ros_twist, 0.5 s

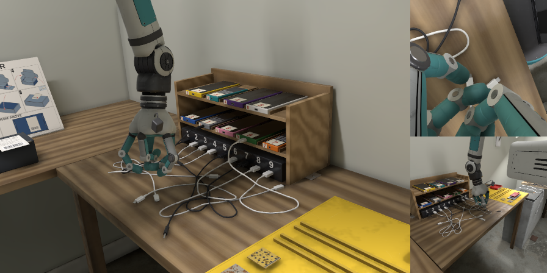R 449 -2 76, -22 -17 -96, -33 94 -9, 30, tips 0 -29 133, -20 7 93, 17 24 132, 10 2 123, 8 -8 123. Base. Camera 165 -793 459, 45 83 -34, 86 -50 -7

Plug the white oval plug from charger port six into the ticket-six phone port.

twist: {linear: {x: -0.015, y: 0.084, z: -0.065}, angular: {x: -0.29, y: 0.21, z: 0.00}}
gripper: {position: 0.035}
thumb: {thumb_x: 0.000, thumb_y: 0.000, thumb_z: 0.000}
index: {index_x: 0.000, index_y: 0.000, index_z: 0.000}
middle: {middle_x: 0.000, middle_y: 0.000, middle_z: 0.000}
ring: {ring_x: 0.003, ring_y: -0.003, ring_z: -0.014}
little: {little_x: 0.003, little_y: 0.001, little_z: -0.014}
cmd_vel: {linear: {x: 0.000, y: 0.000}, angular: {z: 0.000}}
